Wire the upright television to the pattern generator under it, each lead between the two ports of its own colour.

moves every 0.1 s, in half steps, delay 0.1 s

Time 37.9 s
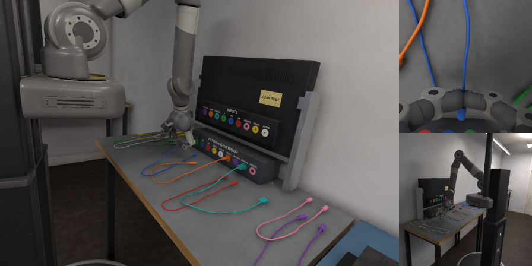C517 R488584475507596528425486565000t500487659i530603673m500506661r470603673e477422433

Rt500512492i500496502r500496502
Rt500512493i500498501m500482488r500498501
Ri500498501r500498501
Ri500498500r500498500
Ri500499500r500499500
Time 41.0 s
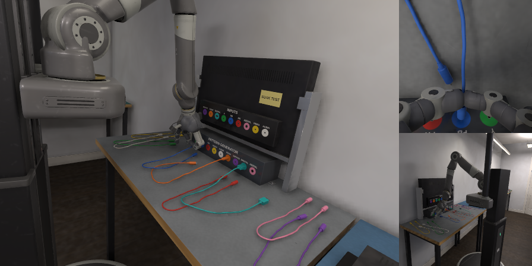C517 R502588486520594528437490577000t500487659i530594676m500506661r470594676e473428445

R509496509502500499500t500517488m500473479
Rt500519486m500471476
R508498507t500521485m500468473
Rt500523483m500466470
hold
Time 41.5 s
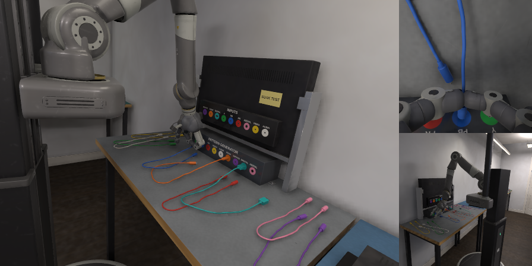C517 R502588487520594529437490577000t500488659i530595676m500505661r470595676e473428445

R513498511
R518498515
R521496518
R525496520
R520498516
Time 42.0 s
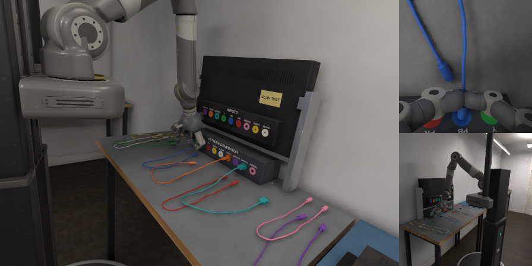C517 R503588488520594528437490577000t500488659i530595676m500506661r470595676e474428445

hold
hold
R512498509
R504498503
R497498499
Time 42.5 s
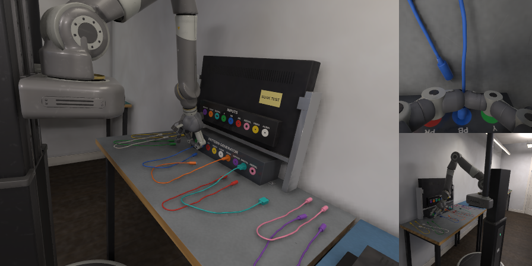C517 R503588488520594528437490577000t500488659i530595676m500506661r470595676e474428445

R495500496
R495500496
R495500498t500520486i500498501m500469475r500498501
Rt500519487m500471477
Rt500521485m500468474
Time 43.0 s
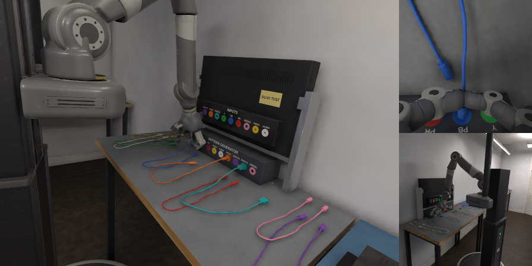C517 R503588487520593529437490577000t500488659i530594677m500505661r470594677e473428445

Rt500522484i500500499m500467472r500500499
Rt500515488i500508496m500476480r500508496
Rt500503495i500517491m500495492r500517491
Rt500494499i500524486m500510498r500524486
Rt500493499i500521486m500512499r500521486
R497500495t500493500i500515489m500513501r500515489
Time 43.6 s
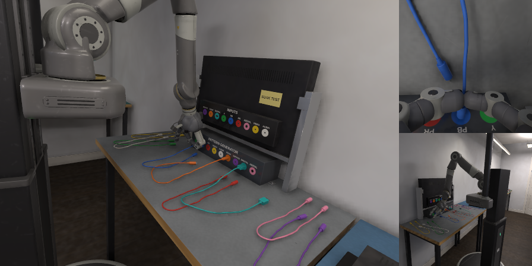C517 R503588488520593529437490577000t500487657i530609669m500507659r470609669e473428445

Rt500496500i500509493m500506501r500509493
Rt500499500m500501500
Rm500499500
R501498502
R500496500
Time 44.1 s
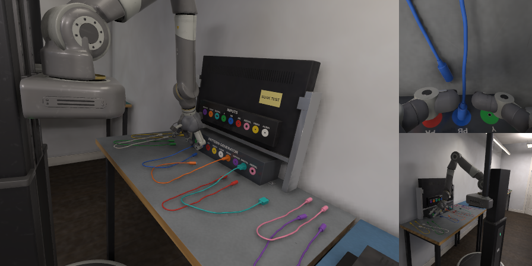C517 R502588487520594529437490577013t500481657i530624658m500518660r470624658e473428445

R493482492
R482468480
R468456467500502500500
R462452457499506503500t500498500m500502500
R476458445500516504500
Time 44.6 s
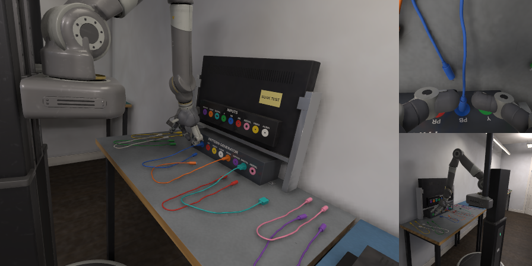C517 R496579480520594529439489578014t500481658i530624658m500518660r470624658e467419439

R493472433498526505500
R503490432497530506500
R506506437499530507500
R510524440499530507500
R509534442499528507500
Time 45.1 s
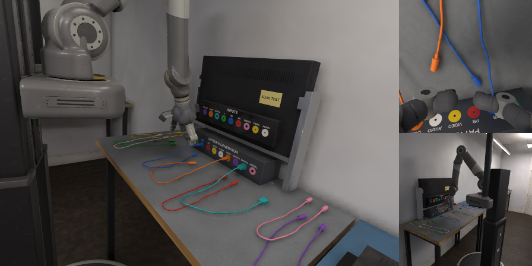C517 R497577462522595523463487592017t500479658i530624658m500519660r470624658e468415432

R506532453500524504500
R504526466499518503500
R503514480
hold
hold
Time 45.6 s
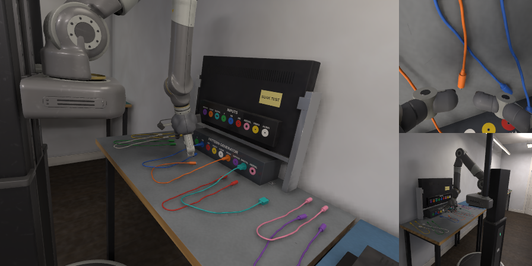C517 R498583454522596520476486596017t500479658i530624658m500519660r470624658e474419432

hold
R492526502e518522513
R484552504499500503500
R486558503
R492548502
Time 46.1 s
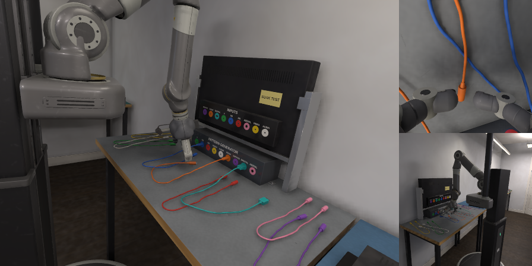C517 R496592455521596519476486596017t500479658i530624658m500519660r470624658e480426437

R496534500
R497522499
R500512500
hold
Rt500499501
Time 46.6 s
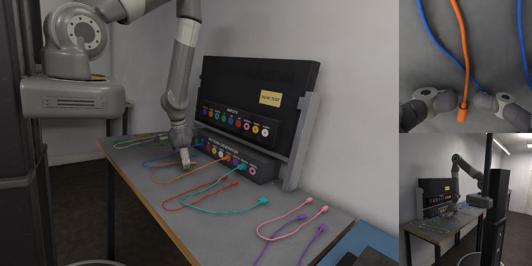C517 R495597455521596519476486596016t500479657i530624658m500519660r470624658e483432440

Rt500499502
Rt500503502m500496500
Rt500504501m500495500
Rt500504501m500495500
Rt500503501m500495500
R499502503t500503501m500495500
Rt500503501m500495500
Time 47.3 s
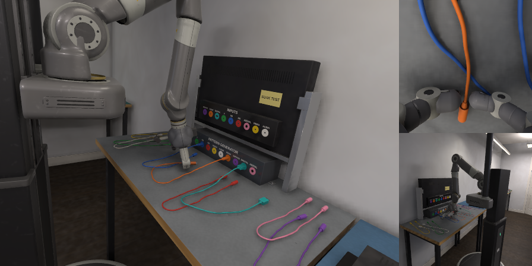C517 R495597455521596519476486596007t500483657i530624658m500514660r470624658e482432440

Rt500503500m500495500
Rt500504500m500495500
Rt500504500m500495500
Rm500495500
Rt500504500
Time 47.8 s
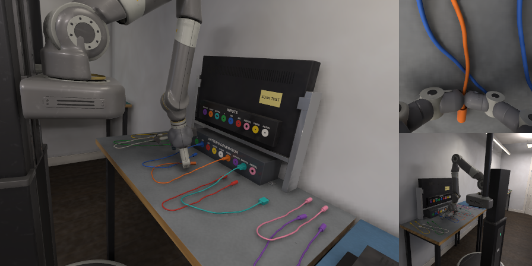C517 R495597455521596519476486596000t500486658i530624658m500508661r470624658e482432440

Rt500504498i500500499m500492495r500500499
Rt500513492i500497503m500479485r500497503
Rt500520486i500494505m500469474r500494505
Rt500522484i500492506m500466471r500492506
R499490503i500492506r500492506
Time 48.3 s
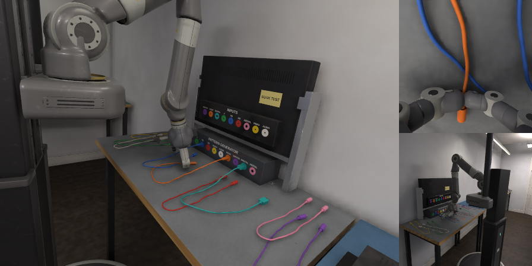C517 R495597455521596519476486596000t500488658i530619662m500506661r470619662e482432440

R500476500t500521485i500492506r500492506
R499460498t500520486i500492505m500468473r500492505
R500450500t500517489i500492505m500472479r500492505
R500452500t500514491i500492505m500476483r500492505
R500460500t500511493i500492505m500481487r500492505
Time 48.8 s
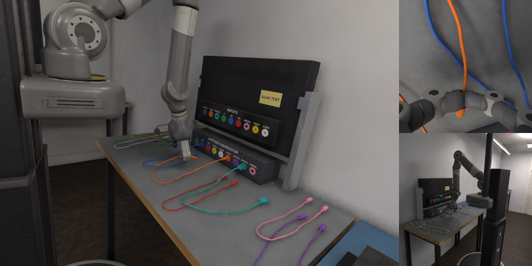C517 R495587455521596519476486596000t500488658i530605672m500507661r470605672e476422434

R500476500t500511494i500493504m500482488r500493504
Ri500497501r500497501
Rt500511493
Ri500499500m500481487r500499500
Ri500497501r500497501
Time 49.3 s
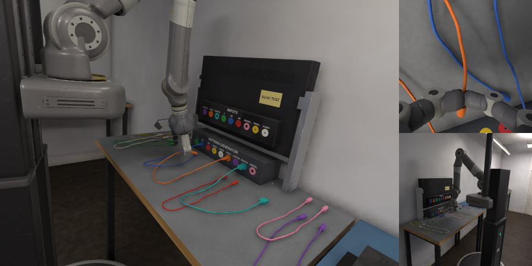C517 R495584455521596519476486596000t500487658i530599675m500507662r470599675e474419433

R500496500
R500476504500498500500i500497501r500496501
R501452511501494497500i500498501
R500430516501492497500
R500416521500490496500
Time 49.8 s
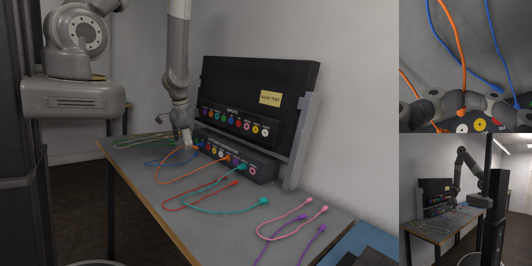C517 R495574457521596520472486595000t500487658i530595676m500507662r470594676e466411428

R502412529500486496500t500512492m500480486
R501414536502482495500t500515491m500476483r500501500
R501428547502478492500t500517489m500474480
R500442555501472490500t500519487m500471476
R502454561501470490500t500520485m500468473
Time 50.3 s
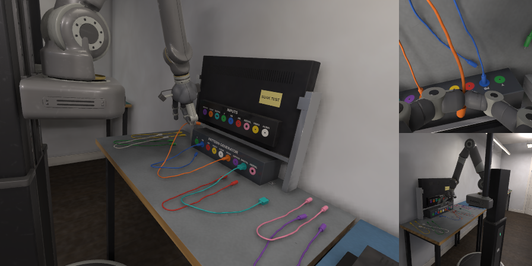C517 R495554467523594525456487589000t500488658i530595676m500507662r470595676e451401418

R504462562503472489500t500522484m500465470
R510474559504474491500
R514486554505478493500t500521485i500499500m500467472r500499501
R519510538503488496500
R518526520
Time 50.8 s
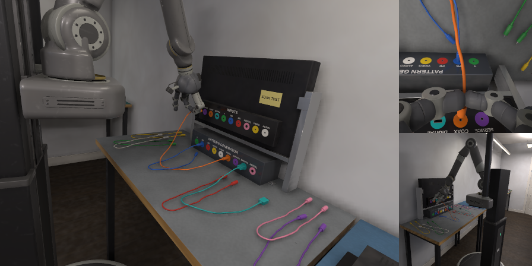C517 R498546483524591533435490575000t500488658i530594677m500507662r470595676e449400416

R509520509t500518488i500497501m500471477r500496501
R504506503502500499500t500515490i500493503m500475482r500495502
Rt500511493i500494502m500480487r500495502
Ri500499500m500481487r500499500
Ri500503499r500502499
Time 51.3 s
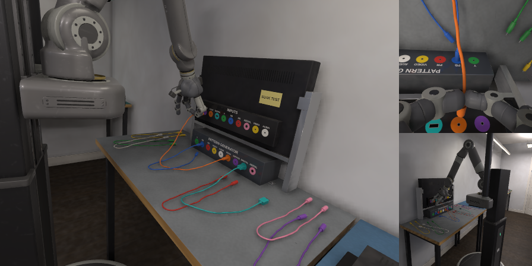C517 R500550485524591534435490575000t500488659i530588679m500507662r470589679e453402420

Ri500505498r500504498
R502500499i500504499
R510498506502500499500i500503499r500503499
R521498513
R528500521
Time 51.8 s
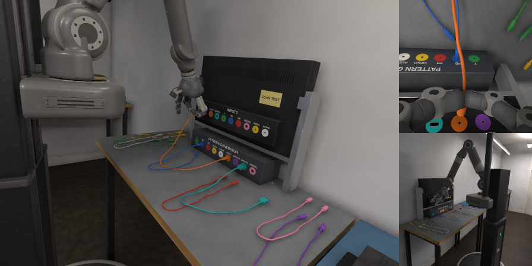C517 R501550486525591534435489575000t500488659i530594677m500507662r470594677e453403420

R530500525
R523502517
R515502510
R509500509
R508500507
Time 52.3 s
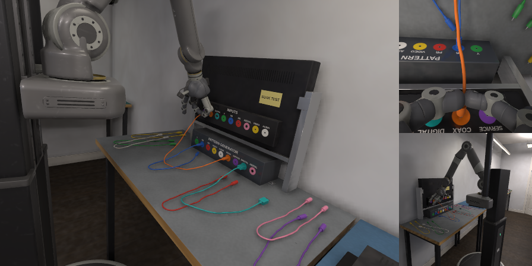C517 R507550491524591534434489575000t500488659i530594677m500507662r470594676e458405423

R509500509
R510498510t500513492m500479485
R509498509t500515490m500475482
Rt500517488m500473479
Rt500519487m500470476
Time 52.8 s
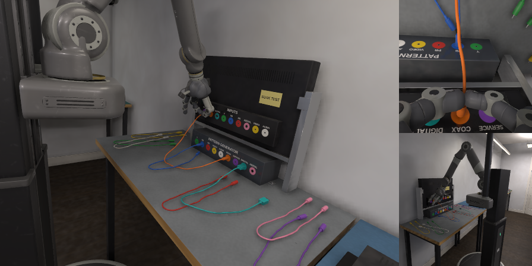C517 R508550491524591534435489575000t500488659i530594677m500507662r470594677e459406423

Rt500521485m500467473
Rt500522483m500465469
R512498509
R517498514
R520498516
R519498514
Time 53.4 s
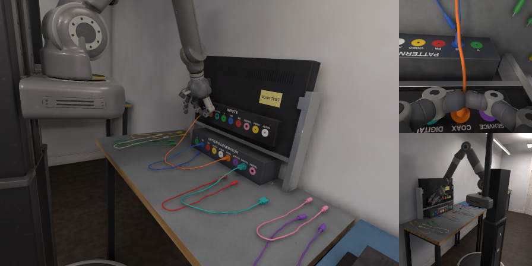C517 R509551492524591534435489575000t500489658i530594677m500507662r470594676e459406424

R520496516m500465470
hold
hold
R510496510
R502496503
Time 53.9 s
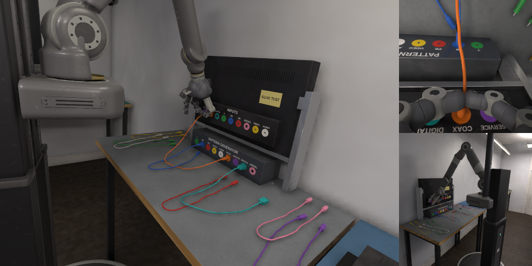C517 R509551492524591534435489575000t500489658i530594677m500507661r470594677e460407424

R497496499
R494498497
R495498498
Rt500521485m500466472
Rt500521484m500466471
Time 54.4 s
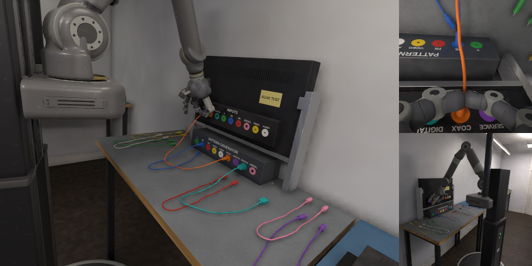C517 R509550492525591534435489575000t500489658i530594677m500507662r470594677e459406423

Rt500522483m500465469
Ri500501499m500465470
Rt500516488i500509496m500474478r500508496
Rt500503495i500520489m500493491r500519490
Rt500493500i500519489m500508498r500523486
R498500497t500492499i500518488m500511498r500520486
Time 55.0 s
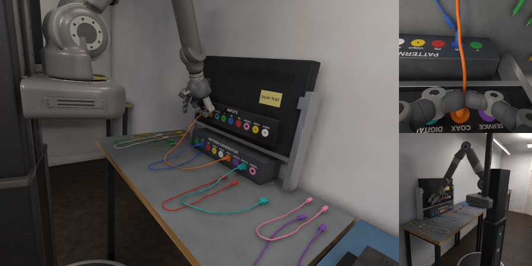C517 R509550492525591534435489575000t500488659i530603673m500507662r470603673e459406423

Rt500492500i500515489m500512500
Rt500496500m500506501r500508493
Rt500499500
Rm500499500
R500498500i500502498m500499500
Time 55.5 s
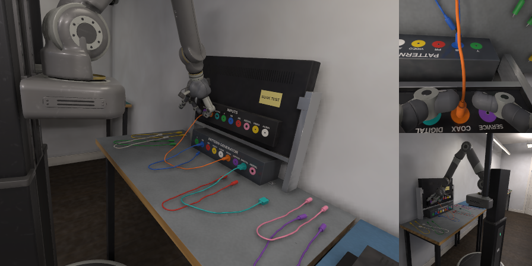C517 R508550492525591534435489575014t500480657i530623658m500518660r470624657e459406423

R499494498
R489480488
R477466474t500498500m500502500
R458456461498498501500
R441458451496498505500
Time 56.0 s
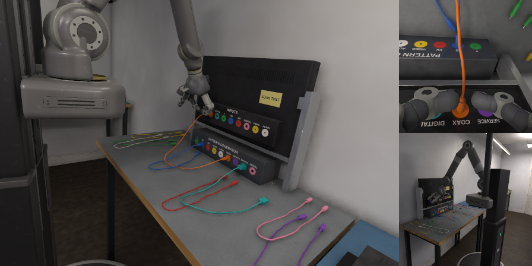C517 R505545488525591534434489575015t500480658i530623659m500518660r470624657e452401416

R430476443488496511500e455472452
R421498441479492521500e469484469
R418510443477492524500e482492480
R422514445476492522500
R434512452478492519500
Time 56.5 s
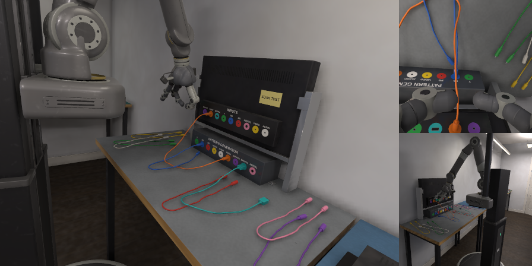C517 R484542472510597522432491572017t500479658i530623659m500519660r470625657e444396407

R451508465484494516500
R474506482
hold
hold
R500500500
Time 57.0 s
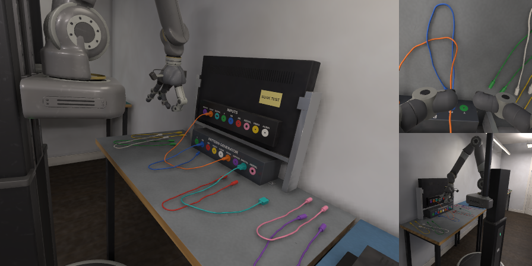C517 R475543465501599513430491571017t500478658i530623659m500519660r470625657e443396406

R503500498500498500500t500505500i500502498m500496500
R527496494503492498500t500506500m500495500
R552490492508484498500m500495500
R577486487514476497500t500504500m500496500
R590486485516472496500t500501499i500502498m500496498r500499501
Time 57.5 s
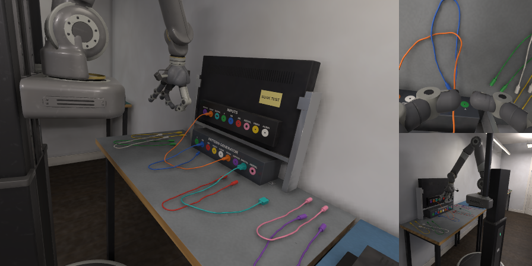C517 R483542464500599517424489564007t500484658i530622659m500515660r470625657e446396403

R591504491515472494500t500501500i500503497m500498500r500501500
R587532500513476495500t500502498i500502498m500494497r500498502
R568566511508486498500t500508496i500499501m500487493r500493506
R545590519503494498500t500501500i500503497m500499500r500499500
R523600526t500499502i500505496m500505503r500505496
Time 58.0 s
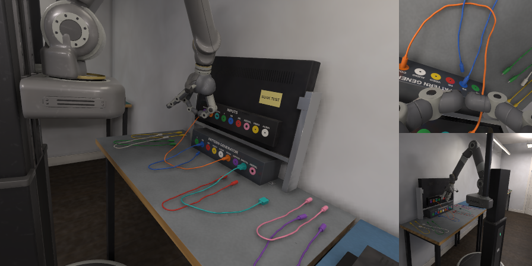C517 R505551464498596528412485546000t500487656i530620661m500506656r470619662e470405405

R510600531r500505496
R493598536t500499501r500505496
R475592541i500501499r500504496
R470574537r500503497
R475552530r500503497
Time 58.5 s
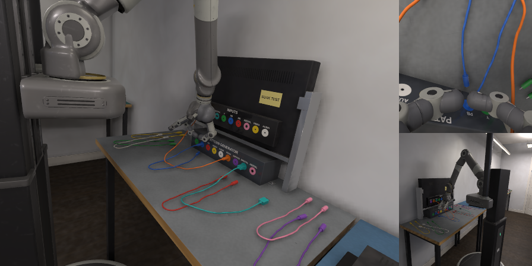C517 R504578474498596528412485545003t500486658i530625657m500512660r470622659e488422419

R485528515r500504496
R493510504
hold
Rr500503497
hold
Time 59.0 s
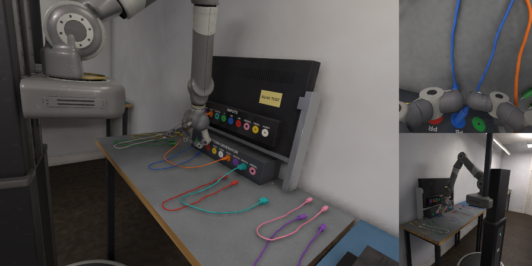C517 R502583476499596528412486546003t500486658i530625657m500512660r470622660e489425421

R506504503500494500500
R513510507502486499500
R519520510502480499500r500503497
R520530512502478499500
R514536508502484499500
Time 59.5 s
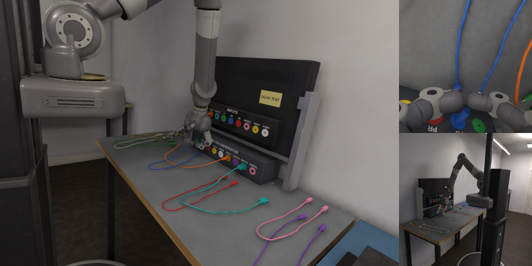C517 R505586478497596529407486535003t500486658i530625657m500512660r470620661e494431421

R504540503t500496500m500504500r500503497
R500528500t500493500m500507500
R499512498
R500504500m500506500r500503497
R500506500
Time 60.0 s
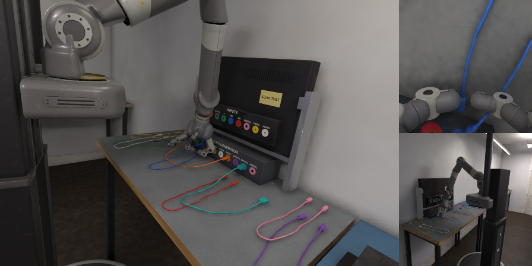C517 R506593479495596529406486530014t500480658i530625657m500518660r470619662e498436422

R500512500m500503501
R499516498t500499500
R500516500r500506495
R500512500r500507494
Rr500509492
